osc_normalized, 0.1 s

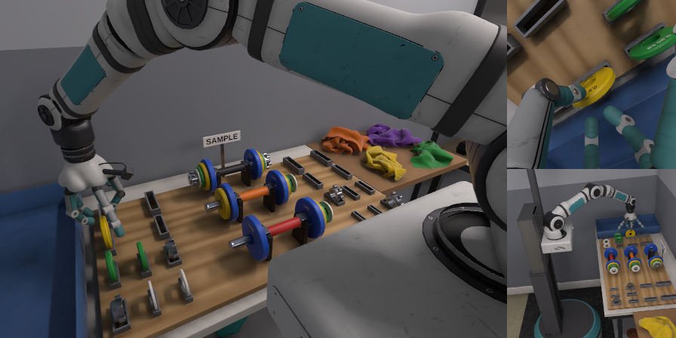R 641 389 123, 0 0 -100, -1 100 0, 32, tips 0 -24 147, 113 -37 129, 14 19 146, -14 19 146, -109 -36 132. Base. Camera -9 324 561, 76 -41 -50, -46 -89 1

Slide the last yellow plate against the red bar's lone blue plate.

[0.001, 0.000, -0.032, 0.000, 0.000, 0.000, 0.71, 0.000, 0.006, 0.000, 0.000, 0.000, 0.000, -0.006, -0.006, 0.000, 0.006, -0.006, 0.000, 0.000, 0.000, 0.000, 0.000, 0.000, 0.000]
